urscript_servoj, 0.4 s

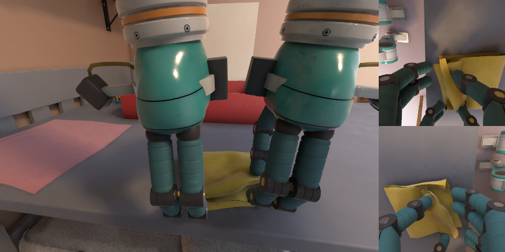R joints 120 53 -97 133 -101 65 109, 363 -51 834, 12 10 -99, -99 2 -12, 26, tips 0 -22 146, 12 21 146, -12 21 147. L joints 111 49 -86 134 -103 75 112, 341 31 834, 11 -11 -99, 99 1 11, 26, tips 0 22 145, 12 -21 146, -12 -21 147. Torso joints 403. Base. Head 8 22. Camera 190 13 968, 92 13 -37, 14 -99 0
servoj([2.0998, 0.9251, -1.6992, 2.3181, -1.7577, 1.1261, 1.8992]) # right
rq_move(202) # right
set_thumb([0.000, -0.022, 0.146]) # right
set_index([0.012, 0.021, 0.146]) # right
set_middle([-0.012, 0.021, 0.147]) # right
servoj([1.9419, 0.8489, -1.5075, 2.3397, -1.7983, 1.3041, 1.9551]) # left
rq_move(202) # left
set_thumb([0.000, 0.022, 0.145]) # left
set_index([0.012, -0.021, 0.146]) # left
set_middle([-0.012, -0.021, 0.147]) # left
set_torso([0.403])
set_base([0.000, 0.000, 0.0000])
set_head([0.1380, 0.3838])

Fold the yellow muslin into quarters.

servoj([2.0918, 0.9253, -1.6814, 2.3212, -1.6834, 1.1201, 1.8695]) # right
servoj([1.9306, 0.8491, -1.4893, 2.3407, -1.7298, 1.2932, 1.9353]) # left
set_thumb([0.000, 0.021, 0.145]) # left
